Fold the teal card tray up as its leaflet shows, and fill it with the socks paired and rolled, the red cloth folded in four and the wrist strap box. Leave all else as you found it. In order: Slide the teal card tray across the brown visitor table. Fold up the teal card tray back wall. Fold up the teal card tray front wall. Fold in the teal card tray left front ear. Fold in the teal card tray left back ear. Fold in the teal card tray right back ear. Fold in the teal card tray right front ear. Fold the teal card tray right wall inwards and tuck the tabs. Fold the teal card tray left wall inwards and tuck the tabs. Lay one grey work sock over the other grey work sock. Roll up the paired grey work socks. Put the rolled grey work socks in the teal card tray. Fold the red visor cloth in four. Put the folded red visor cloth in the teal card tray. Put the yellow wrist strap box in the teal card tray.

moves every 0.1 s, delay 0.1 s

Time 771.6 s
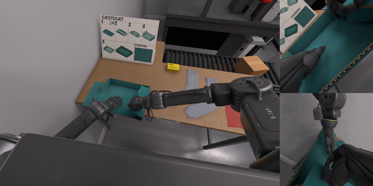C559 R492650317489599504408489538000t515536587i515548591m505537558r492534552l482533547e584575297 L460667322497600492470492405025t547413562i522380581m504371586r485378582l466397571e407612246 E508559

R507506498496500490500
R506507498495500489500r500500501
R505507498495500488500m500500501
R504507499495500488500e479483513 Lm501515513
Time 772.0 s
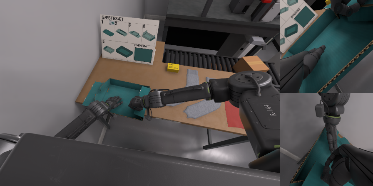C559 R494651316499600501407498538000t515536587i515548592m505537560r492534553l482533549e581571299 L460667322497600492470492405025t547413562i522380581m504371586r485378582l466397571e407612246 E508559

R503506499496500491500e483487510
Re489492506
hold
hold
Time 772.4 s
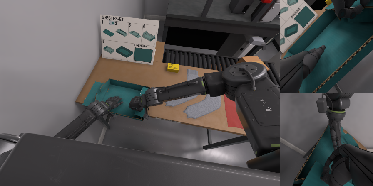C559 R495653316508600497408509538000t515536587i515548592m505537561r492534554l482533549e576567303 L461667322497600492470492405025t547413562i522380581m504371585r485378582l466397571e407612246 E508559

Rr500500501 Lm500515514
hold
R502503499
R501505499500500499500
R501508499499500498500
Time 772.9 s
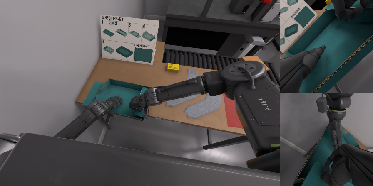C559 R495653316510599496408510538000t515536587i515548592m505537561r492534555l482533549e575567303 L460667322497600492470492405025t547413562i522380581m504371585r485378582l466397571e407612246 E508559

R500511499499500497500
R500513499e494510499 Lm500515514
R500514499499500497500e495512498
R501514499499500497500e498515496
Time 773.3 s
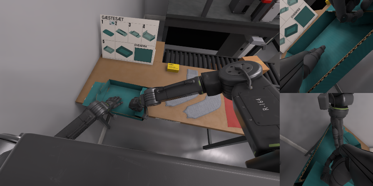C559 R495655316512599495408513537000t515535587i515548592m505537561r492534555l482533549e573567303 L460667322497600492470492405025t547413562i522380581m504371585r485378582l466397571e407612246 E508559

R502514499498501497500e498515496 Lm500515513
R503515499498500497500e499516495
R503515499t500496505
Ri500499500
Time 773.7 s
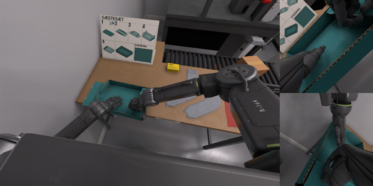C559 R495657317515599494409516537000t515536585i515549592m505537561r492534555l482533549e572570303 L460667322497600492470492405025t547413562i522380581m503371585r485378582l466397571e407612246 E508559

hold
hold
hold
R504505499500501502500t500494507i500500499
R503500499501501504500t500489507i500505500m500500501l500500501 Lm500516514
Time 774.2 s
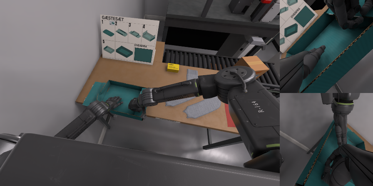C559 R495657317516599494409517537000t514536584i515549592m505537561r492534555l482533549e572571303 L461668322497600492470492405025t547413562i522380581m504371585r485378582l466397571e407612246 E508559

R504494499502501506500t500485507i499510500r500500501
R505489499503500508500t500483506i499510500m500500501
R507485498504500511500t500483505i499507500m500500501
R508483497505500513500t499485504
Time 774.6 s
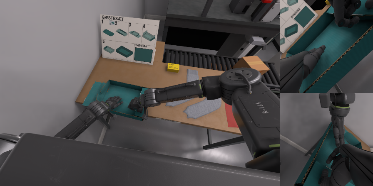C559 R495655316511599496408512538010t514525589i514559592m505537562r492534555l482533550e576572301 L461667322497600493470492405025t547413562i522380581m504371586r485378582l466397571e407612246 E508559

R509481497506500515500t500488502
R511480496507500516500
R512479496507500516500t500496500
R513479497506500516500t500499500
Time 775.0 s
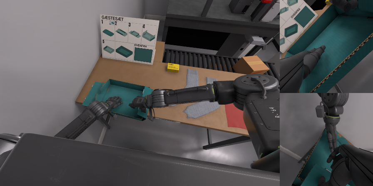C559 R497649315496600502407496538024t514512591i514560592m505537562r492534556l482533550e585573297 L460667322497600492470492405025t547413562i522380581m503371586r485378582l466397571e407612246 E508559

R514477501506499516500t500501500
R513477506506498515500t500503500
R513478512506497514500t500505500 Lm500515514
R513480516505496514500t500505500
